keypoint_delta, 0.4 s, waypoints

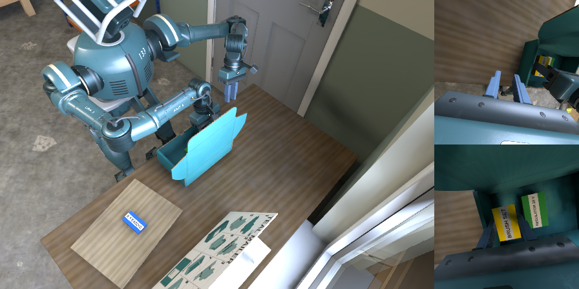R 19 911 672, 20 96 -20, -71 0 -70, 44. L 96 845 805, 0 93 -37, -68 -27 -68, 26. Base. Camera 986, 4 82 57, 100 -5 0

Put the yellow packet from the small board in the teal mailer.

R502548497493499492509499508 L500500500
